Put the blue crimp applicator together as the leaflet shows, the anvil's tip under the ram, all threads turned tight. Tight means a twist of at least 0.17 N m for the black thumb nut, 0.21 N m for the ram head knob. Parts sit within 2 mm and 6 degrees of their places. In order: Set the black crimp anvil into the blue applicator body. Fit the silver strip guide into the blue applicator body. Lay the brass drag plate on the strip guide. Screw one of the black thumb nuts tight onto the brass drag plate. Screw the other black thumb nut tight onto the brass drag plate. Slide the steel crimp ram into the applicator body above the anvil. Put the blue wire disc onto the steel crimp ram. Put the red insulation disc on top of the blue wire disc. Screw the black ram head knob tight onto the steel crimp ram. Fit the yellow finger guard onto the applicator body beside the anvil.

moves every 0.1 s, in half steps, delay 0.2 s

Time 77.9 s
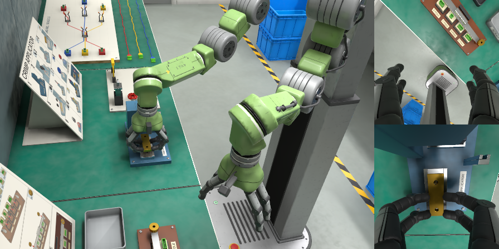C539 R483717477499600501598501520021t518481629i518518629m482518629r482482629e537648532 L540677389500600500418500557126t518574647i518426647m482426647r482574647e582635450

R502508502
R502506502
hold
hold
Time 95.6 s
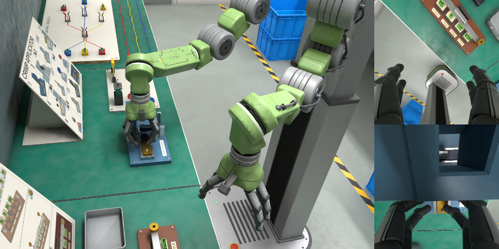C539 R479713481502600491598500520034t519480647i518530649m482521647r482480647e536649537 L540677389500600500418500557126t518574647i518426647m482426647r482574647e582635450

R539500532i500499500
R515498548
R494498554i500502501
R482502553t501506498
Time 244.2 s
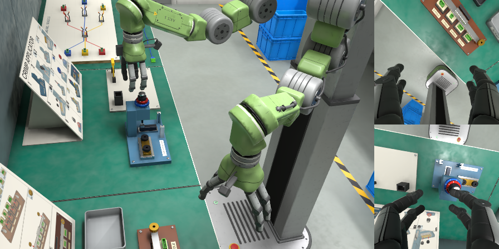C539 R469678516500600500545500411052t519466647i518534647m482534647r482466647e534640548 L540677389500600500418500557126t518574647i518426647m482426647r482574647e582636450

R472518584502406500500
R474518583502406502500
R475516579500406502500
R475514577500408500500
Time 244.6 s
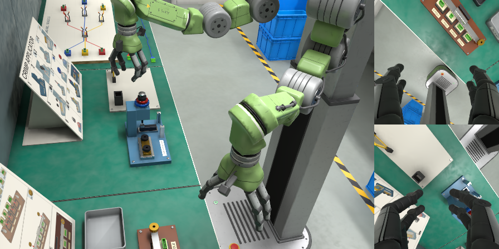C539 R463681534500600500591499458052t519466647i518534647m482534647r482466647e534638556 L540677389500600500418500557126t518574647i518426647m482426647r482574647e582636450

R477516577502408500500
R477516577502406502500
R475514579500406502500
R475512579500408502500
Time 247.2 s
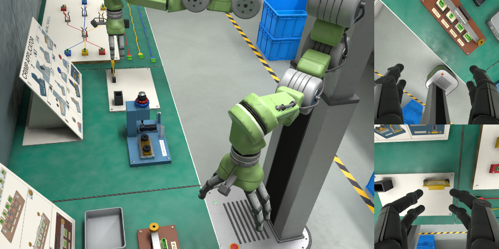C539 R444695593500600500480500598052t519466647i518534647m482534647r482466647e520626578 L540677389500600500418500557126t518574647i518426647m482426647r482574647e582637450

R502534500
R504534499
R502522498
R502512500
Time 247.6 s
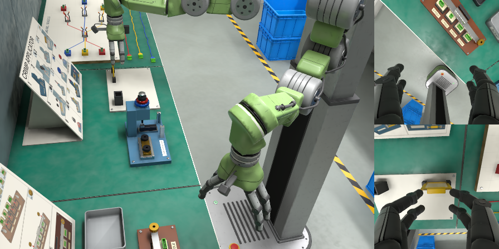C539 R444702593501600500480500598052t519466647i518534647m482534647r482466647e519630578 L540677389500600500418500557126t518574647i518426647m482426647r482574647e582637450

hold
hold
Rt500503500i500498500m500497500r500503500
Rt500509500i500492500m500491500r500509500
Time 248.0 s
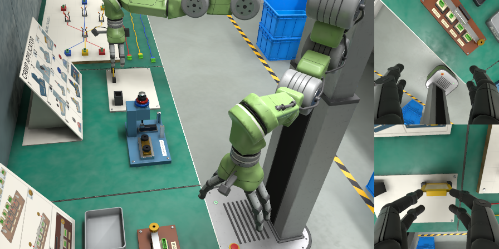C539 R444704593500600500480500598052t519466647i518534646m482534647r482466647e519631578 L540677389500600500418500557126t518574647i518426647m482426647r482574647e582637450

Rt500512500i500488500m500488500r500512500
Rt500512500m500488500r500512500
Rt500500499i500494501m500494500r500506500
Rt500503499i500498499m500498499r500502499
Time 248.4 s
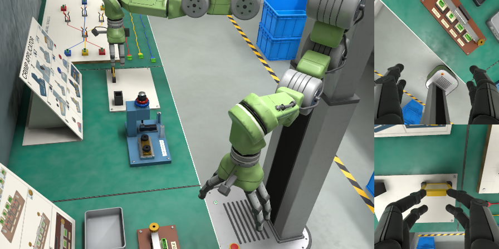C539 R444704593500600500480500598037t519474647i518527646m482525647r482475647e519631578 L540677389500600500418500557126t518574647i518426647m482426647r482574647e582637450

Rt500513496i500483495m500486495r500514495
Rt500525491i500471488m500473487r500527487
Rt500531486i500460480m500465480r500535480
Rt500528487i500461481m500477486r500523486
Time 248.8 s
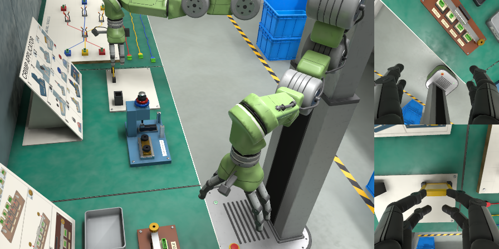C539 R444704593500600500480500598035t519475647i518526646m482515644r482485644e519631578 L540677389500600500418500557126t518574647i518426647m482426647r482574647e582637450

Rt500527488i500462483m500483491r500517491
Rt500526490i500464485m500485493r500515493
R502498500t500525490i500465485
R502484500t500524491i500466486m500486494r500514494
R502466500t500523491i500467487m500488494r500513494
R502440502t500522492i500469488m500489494r500511494
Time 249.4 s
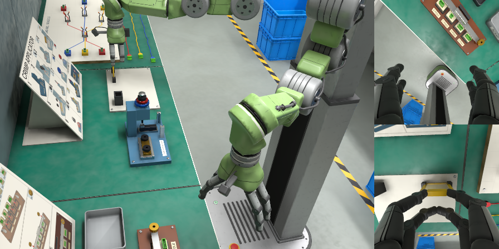C539 R444704593500600500480500598033t519477646i518526646m482505641r482495641e519631578 L540677389500600500418500557126t518574647i518426647m482426647r482574647e582637450

R505426495t500521493i500470489m500490495r500510495
R523430468i500471490m500491496
R543448435t500520493i500472490r500509496
R560472410t500519493i500473490m500492496r500508496
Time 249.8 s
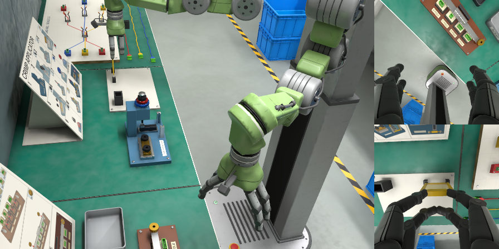C539 R444693593500600500480500598034t519476646i518526646m482505641r482494641e520627578 L540677389501600500418500557126t518574647i518426647m482426647r482574647e582637450

R567490397t500518494i500474491m500494497r500506497
R569502395t500517495i500475492r500505498
R570502393t500516495i500476492m500495498e557526466
R569502395m500496498r500504498e553534469 Le498500498
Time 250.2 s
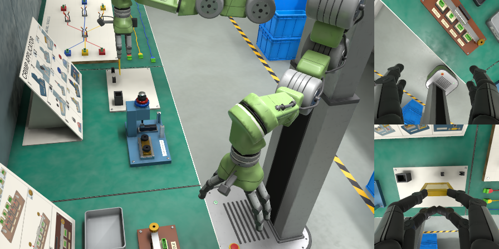C539 R455687576499600500480500598034t519477647i518526647m482506642r482494642e532629571 L540677389501600500418500557126t518574647i518426647m482426647r482574647e582637450

R569504395t500515495i500478493m500497499e550528473
R569502395m500498499r500503499
R569500395t500514495i500479494r500502499
R570500393i500480494m500498499
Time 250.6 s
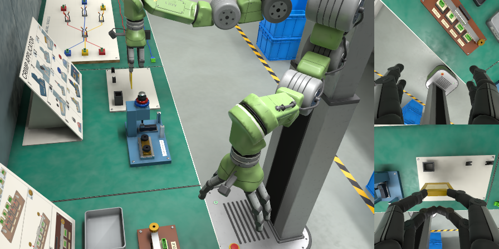C539 R468687554499600500480499598034t519476647i518526647m482506642r482494642e545635564 L540677389501600500418500557126t518574647i518426647m482426647r482574647e582637450

R569498395
R569498397
R568498401
R562500410
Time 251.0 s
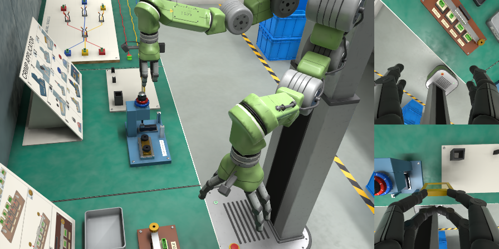C539 R482687532499600501480499598034t519476647i518527647m482507642r482493642e553637560 L540677389501600500418500557126t518574647i518426647m482426647r482574647e582637450

R551502426
R537506446i500479494m500497499r500503499
R525510464
R514508482
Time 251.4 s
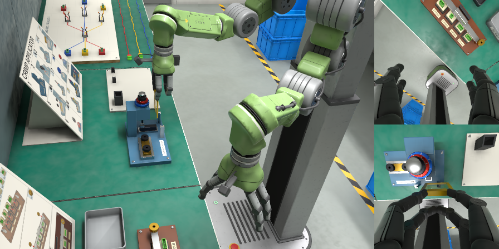C539 R494687514500600501480499598034t519476647i518527647m482507642r482493642e556638557 L540677389501600500418500557126t518574647i518426647m482426647r482574647e582637450

hold
hold
R502498502
hold
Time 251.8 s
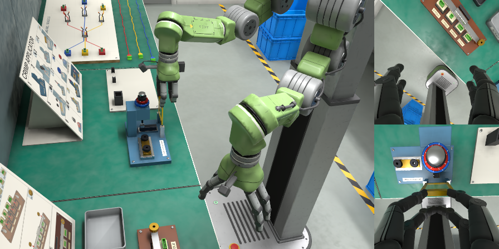C539 R497689508500600500480500598034t519476647i518527647m482506642r482493642e557639556 L540677389500600500418500557126t518574647i518426647m482426647r482574647e582637450

hold
R502500502
R502506502500498498500
R502510502
R502510500
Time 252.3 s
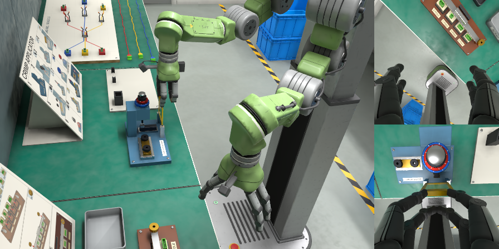C539 R497689508500600500480500598034t519476647i518527647m482506642r482493642e557639556 L540677389500600500418500557126t518574647i518426647m482426647r482574647e582637450

R502510502
R502510502
R502512502
R502510502
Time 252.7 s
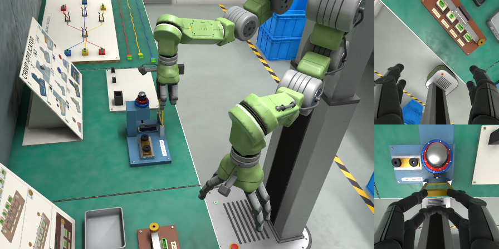C539 R497691508501600500479500598034t519476647i518527647m482506642r482493642e556640556 L540677389500600500418500557126t518574647i518426647m482426647r482574647e582637450

R502510502
R502510502
R502510502
R502510502
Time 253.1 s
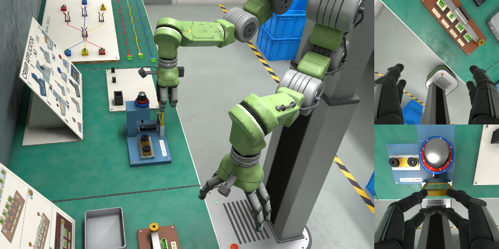C539 R497694508501600500479500598034t519476647i518527647m482506642r482493642e557641556 L540677389500600500418500557126t518574647i518426647m482426647r482574647e582637450

R502510502
R502510502
R502510502
R502510502
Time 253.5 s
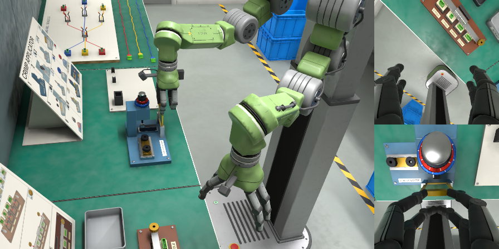C539 R497696508501600500479500598034t519476647i518527647m482506642r482493642e557642556 L540677389500600500418500557126t518574647i518426647m482426647r482574647e582637450

R502510502
R502512502
R502512502
R502510502
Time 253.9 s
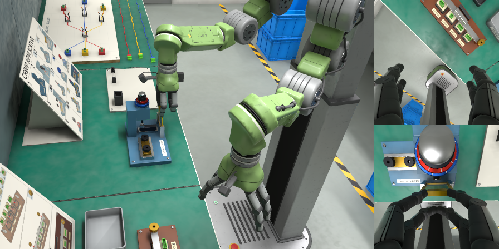C539 R497699508501600500479500598034t519476647i518527647m482506642r482493642e557643556 L540677389500600500418500557126t518574647i518426647m482426647r482574647e582637450

R502510502
R502510502
R502508502
hold
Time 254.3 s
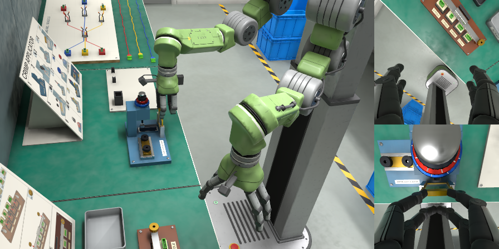C539 R497701508501600500479500598034t519476647i518527647m482506642r482493642e557644556 L540677389500600500418500557126t518574647i518426647m482426647r482574647e582637450

R504504503500500500500
hold
R502504502
R500500502500500500500
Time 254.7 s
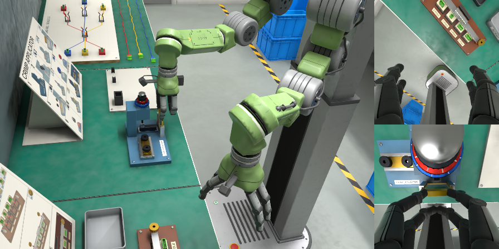C539 R497702508500600500479500598034t519476647i518527647m482506642r482493642e557645556 L540677389500600500418500557126t518574647i518426647m482426647r482574647e582637450

hold
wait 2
R502498502
hold
hold
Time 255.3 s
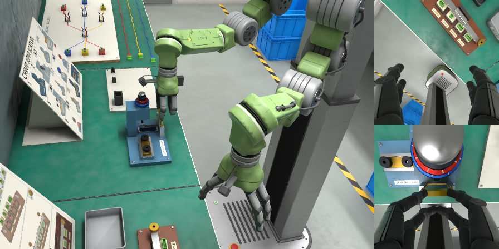C539 R497702508500600501479499598034t519476647i518527647m482506642r482493642e557645556 L540677389500600500418500557126t518574647i518426647m482426647r482574647e582637450

hold
Rt500509497i501485496m500498499r500502499
Rt500503499i500495499m500499500r500501500
Rt500499500i500501500m500501500r500499500
Rt500499500i500502500m500502500r500498500
Rt500499500i500502500m500502500r500498500
Rt500498500i500502500m500503500r500497500
R502500502t500494500i500505500m500510502r500490502
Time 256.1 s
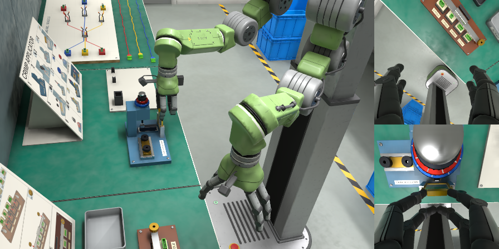C539 R497701508500600501479500598039t519474647i518529647m482508642r482492642e557645556 L540677389500600500418500557126t518574647i518426647m482426647r482574647e582637450

Rt500489499i500510499m500522503r500479503
Rt500486500i500515500m500527504r500473504
Rt500491500i500513500m500522503r500478503
Rt500496500i500506500m500513501
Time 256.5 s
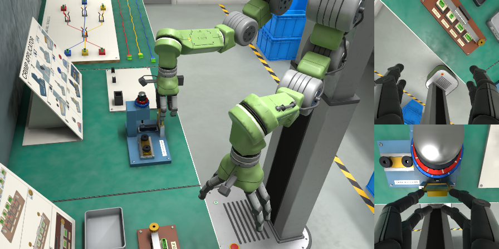C539 R497702508500600501479500598053t519466647i518535647m482521645r482479645e557645556 L540677389500600500418500557126t518574647i518426647m482426647r482574647e582637450

Ri500500499m500506500r500494500
R502496502i500496500
R502486502
R503474505m500501500r500499500
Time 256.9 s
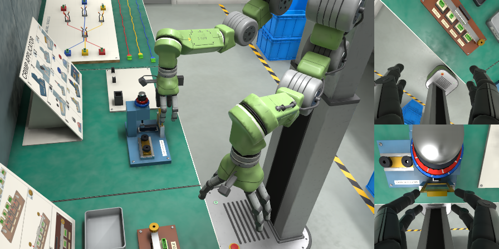C539 R497702508500600501479500598067t519460647i518543646m482539647r482461647e557645556 L540677389500600500418500557126t518574647i518426647m482426647r482574647e582637450

R506458511
R510444522
R517436540
R522438557e526488525
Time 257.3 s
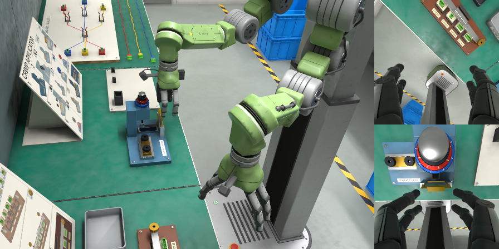C539 R498695509500600500479500598065t519460647i518540647m482540647r482460647e558643557 L540677389500600500418500557126t518574647i518426647m482426647r482574647e582637450

R525448562e526498525
R522460555e522500521
R516470542e516498513 Le500498500
R512480531e509498508
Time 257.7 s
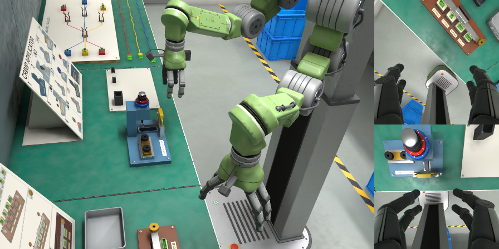C539 R502683520500600500479500598065t519460647i518540647m482540647r482460647e563640562 L540677389500600500418500557126t518574647i518426647m482426647r482574647e582637450

Re504498503
hold
R502500502
hold
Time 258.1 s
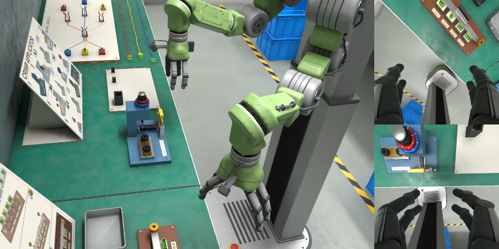C539 R504680525500600500479500598065t519460647i518540647m482540647r482460647e566640564 L540677389500600500418500557126t518574647i518426647m482426647r482574647e582637450

hold
hold
hold
R501500504
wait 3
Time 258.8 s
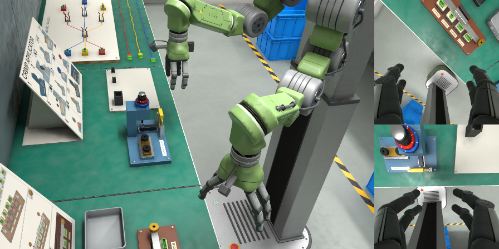C539 R504680525500600501479500598065t519460647i518540647m482540647r482460647e566640564 L540677389500600500418500557126t518574647i518426647m482426647r482574647e582637450

hold
hold
hold
hold
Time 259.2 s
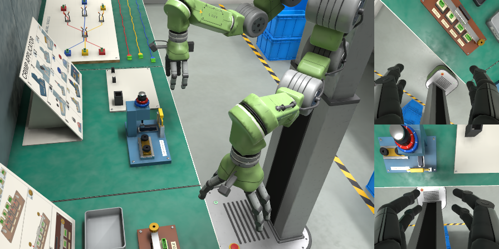C539 R504680525500600501479500598065t519460647i518540647m482540647r482460647e566640564 L540677389500600500418500557126t518574647i518426647m482426647r482574647e582637450

hold
hold
hold
hold
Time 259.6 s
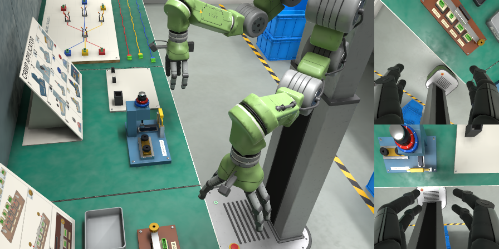C539 R504680525500600501479500598065t519460647i518540647m482540647r482460647e566640564 L540677389500600500418500557126t518574647i518426647m482426647r482574647e582637450

done
